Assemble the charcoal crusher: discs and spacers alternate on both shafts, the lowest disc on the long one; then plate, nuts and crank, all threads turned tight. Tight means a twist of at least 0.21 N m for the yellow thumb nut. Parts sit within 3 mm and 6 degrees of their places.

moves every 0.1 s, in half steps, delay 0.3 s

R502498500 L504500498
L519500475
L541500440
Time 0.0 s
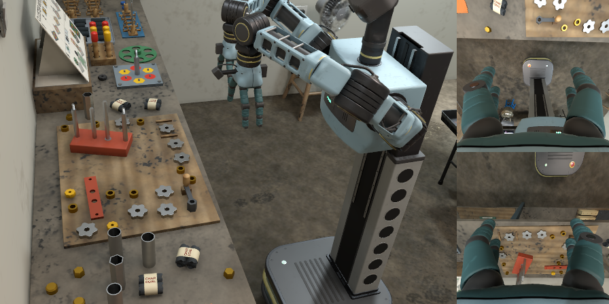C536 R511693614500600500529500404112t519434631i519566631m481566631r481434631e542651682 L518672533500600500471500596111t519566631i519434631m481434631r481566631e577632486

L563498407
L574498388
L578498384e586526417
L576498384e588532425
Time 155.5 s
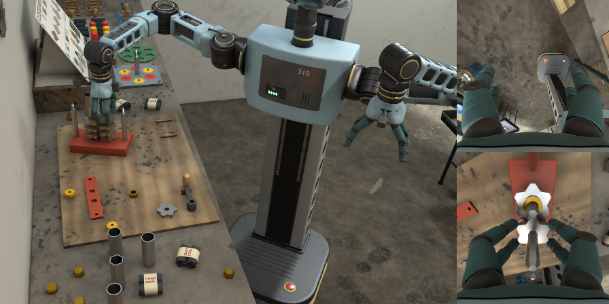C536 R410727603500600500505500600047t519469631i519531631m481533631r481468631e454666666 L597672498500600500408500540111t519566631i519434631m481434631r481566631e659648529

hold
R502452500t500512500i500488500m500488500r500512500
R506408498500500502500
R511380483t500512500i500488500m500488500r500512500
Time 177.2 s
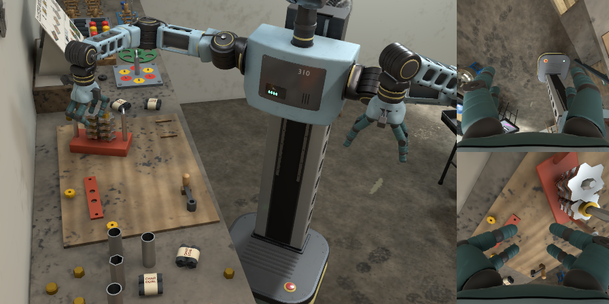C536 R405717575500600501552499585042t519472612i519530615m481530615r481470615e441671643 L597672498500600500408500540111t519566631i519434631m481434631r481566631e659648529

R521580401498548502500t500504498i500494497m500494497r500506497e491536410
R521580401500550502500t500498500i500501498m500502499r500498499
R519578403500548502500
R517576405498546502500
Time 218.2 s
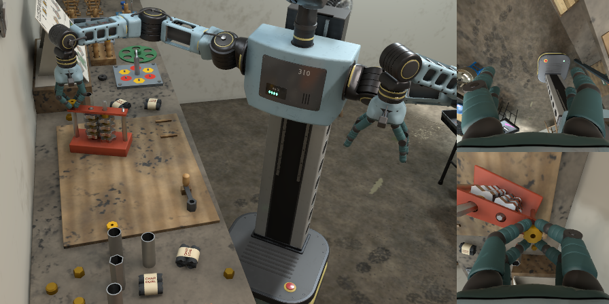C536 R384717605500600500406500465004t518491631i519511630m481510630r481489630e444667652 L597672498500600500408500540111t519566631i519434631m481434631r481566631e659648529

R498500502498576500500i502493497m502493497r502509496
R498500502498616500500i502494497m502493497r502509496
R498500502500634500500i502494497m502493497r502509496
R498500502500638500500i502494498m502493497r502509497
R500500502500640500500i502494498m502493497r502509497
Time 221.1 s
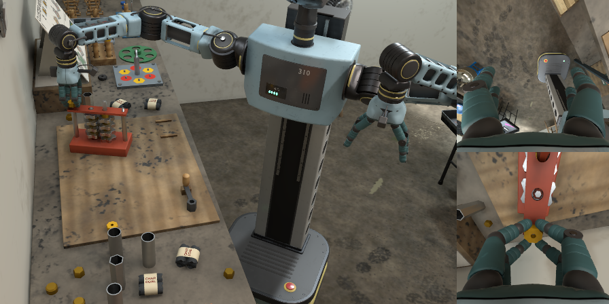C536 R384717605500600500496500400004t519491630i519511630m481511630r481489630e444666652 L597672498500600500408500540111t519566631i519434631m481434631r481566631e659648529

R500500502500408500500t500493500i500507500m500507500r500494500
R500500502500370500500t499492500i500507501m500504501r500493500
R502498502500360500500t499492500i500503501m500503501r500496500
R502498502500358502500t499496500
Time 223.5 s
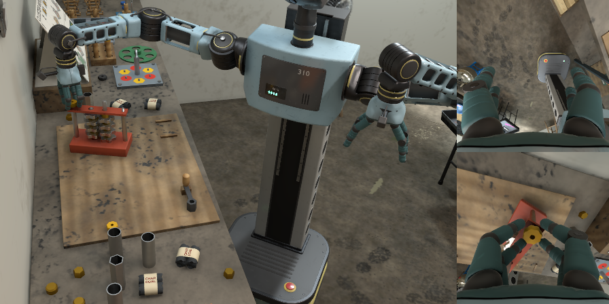C536 R384717605500600500441500581022t518481632i519519631m481518631r481481631e444667652 L597672498500600500408500540111t519566631i519434631m481434631r481566631e659648529

R502498502500358502500t500506499i500495500m500496500r500504500
R502498502500360502500
R502498502500392500500t501500500i500495500m500496500r500504500
R502498502500436500500t500498500i500495500m500496500r500504500
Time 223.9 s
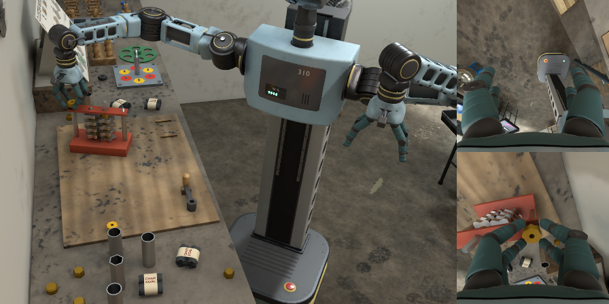C536 R384717605500600500401500512019t518483631i519518631m481518631r481482631e445667652 L597672498500600500408500540111t519566631i519434631m481434631r481566631e659648529

Ri500495500m500496500r500504500
Ri500500499m500496500r500504500
Rt500501500i500497499m500499500r500501500
R504498500500502500500t500505499i500492497m500495498r500506498
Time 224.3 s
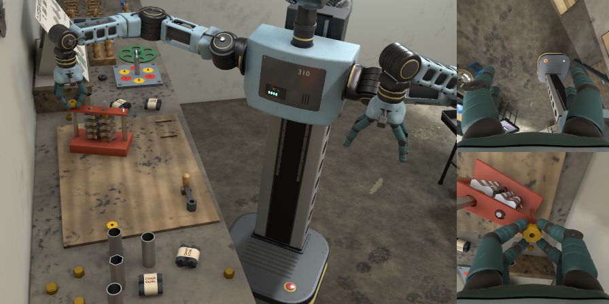C536 R384717605500600500410500456013t519484631i519513631m481513631r481486631e445666652 L597672498500600500408500540111t519566631i519434631m481434631r481566631e659648529

R504498500500534500500t500504499i500493498m500497498r500504498
R504498500500576500500m500498499
R504496500500614500500t500502499i500494498m500498499r500504498e498508500
R504496500500632500500t500503499i500494498m500497499
R504496498500638500500t500504499i500493497m500496498r500505498
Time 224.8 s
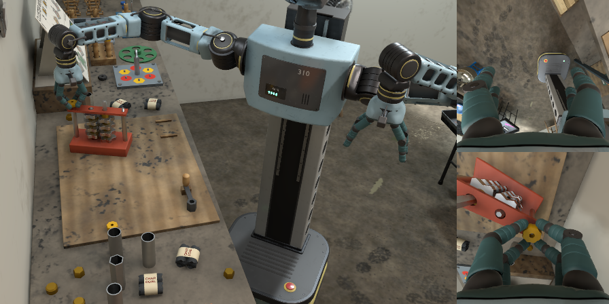C536 R384718605500600500409500458010t519486630i519512631m481509630r481488631e445666652 L597672498500600500408500540111t519566631i519434631m481434631r481566631e659648529

R504496498500640500500i500492497m500495498r500506498
R504494498500638500500t500504498i500491496m500494497r500507497
R504494498500638500500m500495498
R502494498498638500500
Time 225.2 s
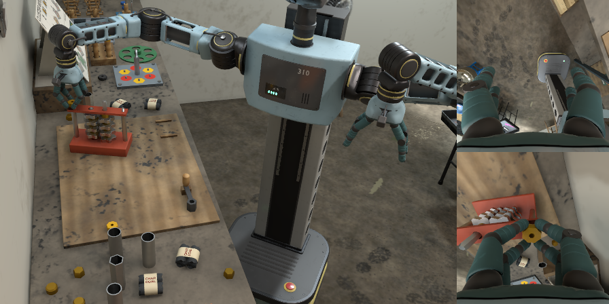C536 R384718605500600500404500527008t519487630i519511631m481509629r481489630e444667652 L596672499500600500408500540111t519566631i519434631m481434631r481566631e659648529

R502494498498640502500
R502494498498640502500t500503499
R500494498500640500500m500494497
R500494498500638500500
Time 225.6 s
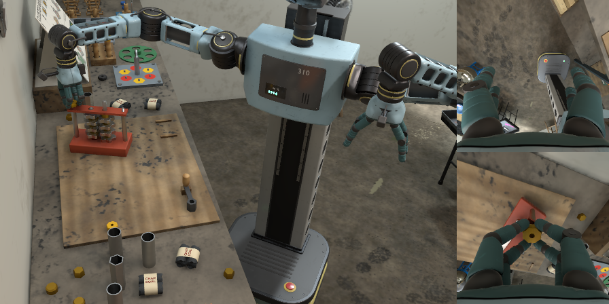C536 R384718605500600500453500588007t519488630i519511631m481509629r481489630e444667652 L596672498500600500408500540111t519566631i519434631m481434631r481566631e659648529

R500494498500638500500
R500496500500638502500e500508502
R500494500498640502500i500490496
R500494500498640502500r500506498
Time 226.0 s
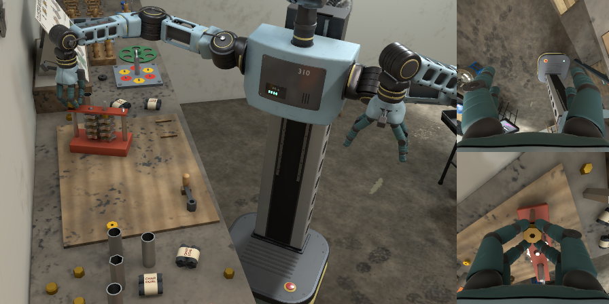C536 R385718605500600500532500595007t519488629i519511631m481509629r481490630e445666652 L597672498500600500408500540111t519566631i519434631m481434631r481566631e659648529

R500494500498640500500
R500494500500638500500
R500494502500638500500
R500494502500638500500
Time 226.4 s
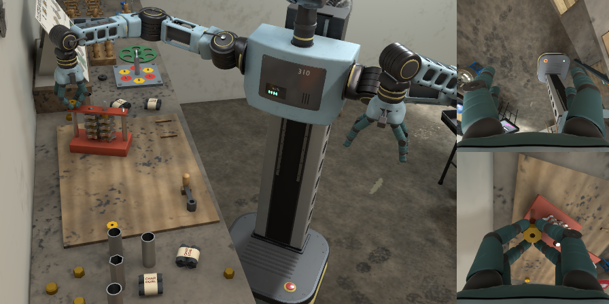C536 R385718605500600500591500542007t519488629i519511631m481509629r481490630e445667652 L597672498500600500408500540111t519566631i519434631m481434631r481566631e659648529

R500496502498640500500m500494498
R500496502498640500500
R500494502498640500500
R502494502500640500500
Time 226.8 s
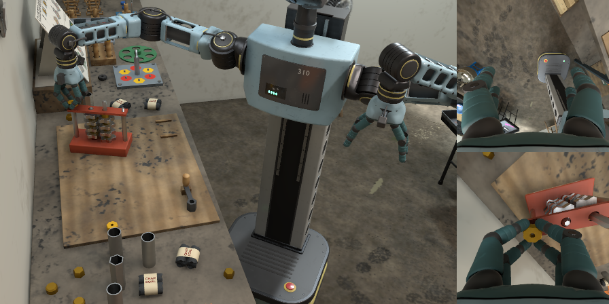C536 R384718604500600500593500463007t519488630i519511631m481509629r481490630e444667652 L597672498500600500408500540111t519566631i519434631m481434631r481566631e659648529

R502496502500638500500t499502500i500491496m500495498r500505498
R502496502500638500500t500501500i500496499m500498499r500502499
R502494504500636500500t500500499i500501500m500501500r500499500e500506500
R504496502500574500500t500498500i500503500m500503500r500498500
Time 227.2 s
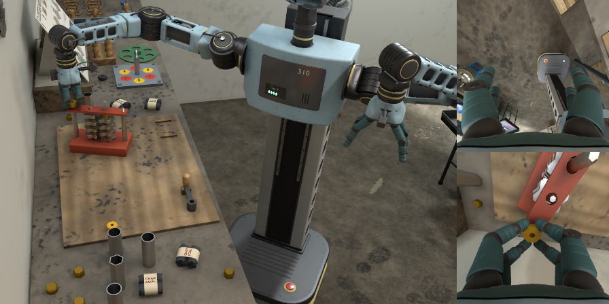C536 R384718604500600500536500407007t519488630i519511631m481508629r481490630e445666652 L596672498500600500408500540111t519566631i519434631m481434631r481566631e659648529

R504496502500486502500t500496500i500504500m500504500r500496500
R504496502500410502500
R504496502500374500500t500498500
R502498500500364500500t500501500
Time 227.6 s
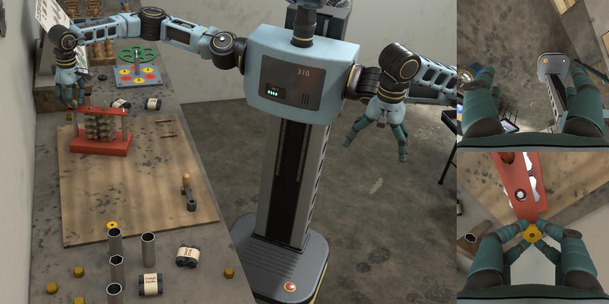C536 R384718605500600500464500407010t519486630i519512631m481510630r481488631e444667652 L596672498500600500408500540111t519566631i519434631m481434631r481566631e659648529

R502500500500362500500
R502500500500360500500
R502498502500360502500t500499500i500503500m500503500r500498500
R502496502502362502500m500504501
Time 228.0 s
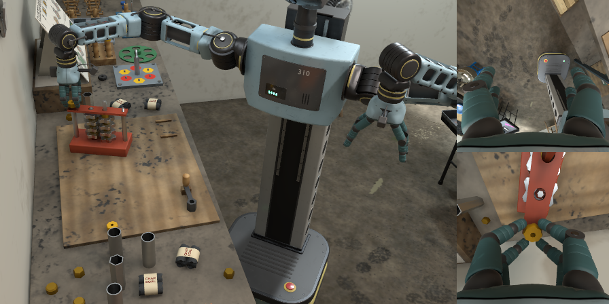C536 R384717605500600500523500403016t519484630i519515631m481513630r481485631e445666652 L597672498500600500408500540111t519566631i519434631m481434631r481566631e659648529

R502498502500362502500r500498500
R504498500502362500500e498508498
R504498500500362500500t500499501m500502501r500498501
R502498500500362500500
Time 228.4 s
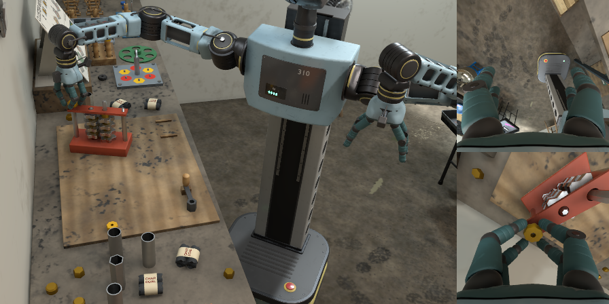C536 R384717605500600500587500450017t519484630i519517631m481515630r481484631e445666652 L597672498500600500408500540111t519566631i519434631m481434631r481566631e659648529

R502498502500360500500t499499501r500499500
R502498502500360502500t499499500m500501500
R502498502500360502500m500501500
R502498502500362502500
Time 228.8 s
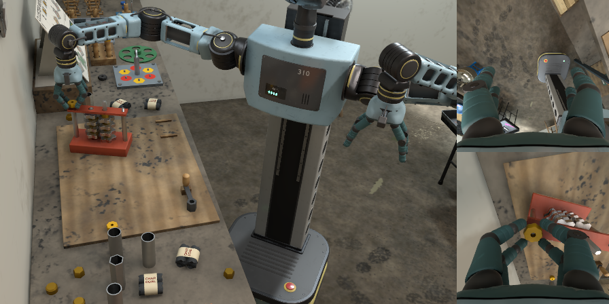C536 R384717605500600500596500528020t519483631i519518631m481517631r481482631e445667652 L597672498500600500408500540111t519566631i519434631m481434631r481566631e659648529

R502498502500362500500
R502498502500362500500r500499500
R502498502500362500500
R502498500500362502500e500506502
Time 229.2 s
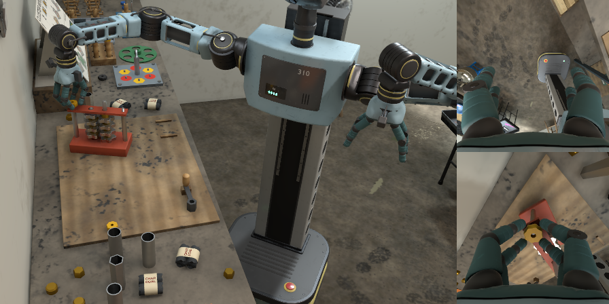C536 R384717605500600500545500589020t518482631i519518631m481518631r481482631e445666652 L597672498500600500408500540111t519566631i519434631m481434631r481566631e659648529

R502498500500362502500
R502498500500362502500
R504498502502362500500
R504498502502360500500
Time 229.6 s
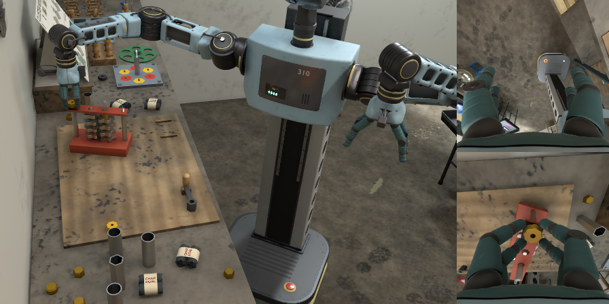C536 R384717605500600500466500594020t518482631i519518631m481518631r481481631e445666652 L597672498500600500408500540111t519566631i519434631m481434631r481566631e659648529

R502498502500360500500t500502500i500498500m500498500r500502500
R502498502500360500500t500504500i500495500m500495500r500504500
R502498502500364500500r500504500
R502498500500394500500t500504500i500495500m500495500r500504500
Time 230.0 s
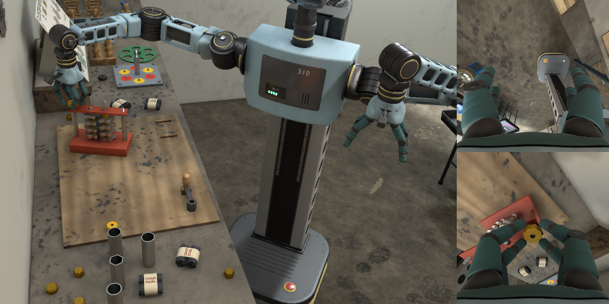C536 R384717605500600500409500540020t518482631i519518631m481518631r481481631e445667652 L597672498500600500408500540111t519566631i519434631m481434631r481566631e659648529

R502498500500438500500t500504500i500495500m500495500r500504500
Rt500504500r500504500
Rt500502500i500499500m500499500r500501500
Rt500502499i500495498m500495498r500505498
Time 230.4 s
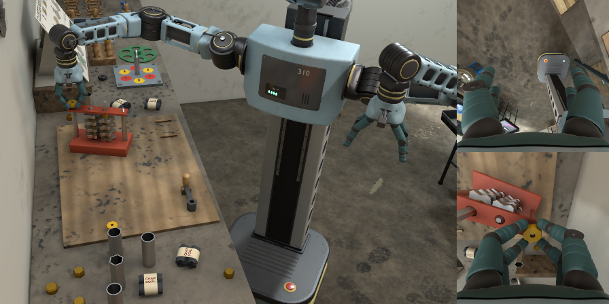C536 R384717605500600500406500465012t518486631i519514631m481514631r481485631e445666652 L597672498500600500408500540111t519566631i519434631m481434631r481566631e659648529

R502498502500502500500t500505497i500490495m500490495r500510495
R502498502500532500500r500510496
R502498502500576500500i500491496m500492496
R502498502500614500500m500493497r500508497e500506500
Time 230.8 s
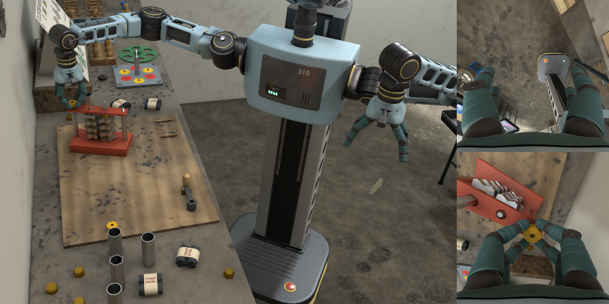C536 R384717605500600500411500455007t518488631i519511631m481511631r481487631e445666652 L597672498500600500408500540111t519566631i519434631m481434631r481566631e659648529

R502496502500634500500i500493497
R502496502500638500500t500504499
R504496500500638500500
R504498500500638502500
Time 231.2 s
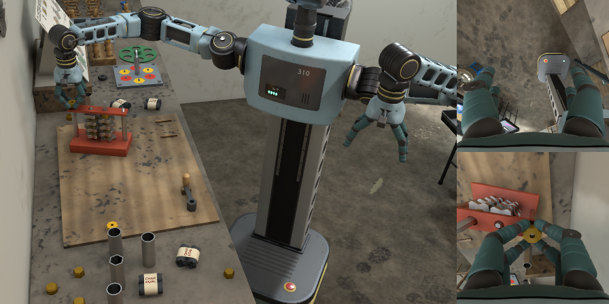C536 R384718605500600500400500497005t518489630i519510630m481510630r481488630e445666652 L597672498500600500408500540111t519566631i519434631m481434631r481566631e659648529

R504498500500638502500
R504498500498640502500
R502498500498640500500
R502496500498640500500e498508500
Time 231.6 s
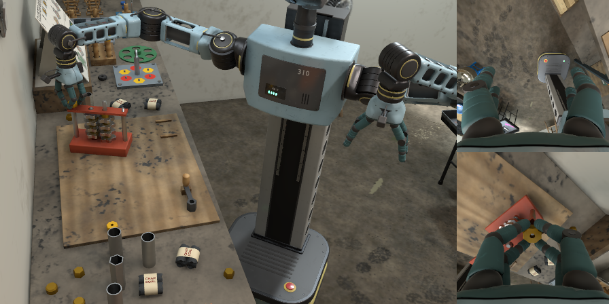C536 R384718605500600500429500570005t518489630i519510630m481510630r481488630e444667652 L596672498500600500408500540111t519566631i519434631m481434631r481566631e659648529

R502496500500638500500
R502498500500638500500
R502498500500638500500m500491496
R502498500500640500500
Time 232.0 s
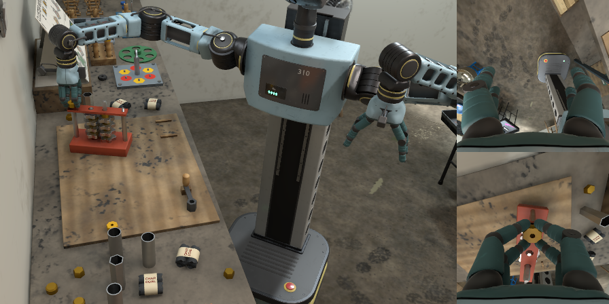C536 R384718605500600500503500600005t519489630i519510630m481511630r481488630e445666652 L597672498500600500408500540111t519566631i519434631m481434631r481566631e659648529

R502496500500640500500
R502496500500638500500
R502498500500638500500
R502498500500638500500
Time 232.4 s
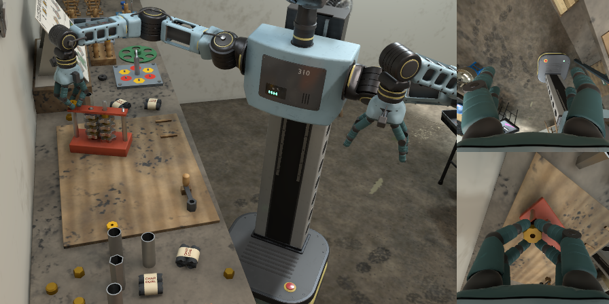C536 R384718605500600500574500567005t519489630i519510630m481511630r481488630e445667652 L597672498500600500408500540111t519566631i519434631m481434631r481566631e659648529

R500498500498640500500
R500498500498640502500
R500498500500640500500
R500498500500638500500e498506498
